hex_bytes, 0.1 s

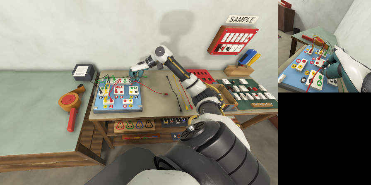R -14 451 462, -25 95 -20, -97 -25 1, 0, tips 14 38 125, 17 53 126, 7 44 65, -10 42 59, -22 40 53. Base. Head -38 46. Camera 578, 4 77 64, 100 -5 0

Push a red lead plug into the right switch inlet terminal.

8EB86081B8818C88B7FFF800800800800800800800800800800800800800800800800800800800800
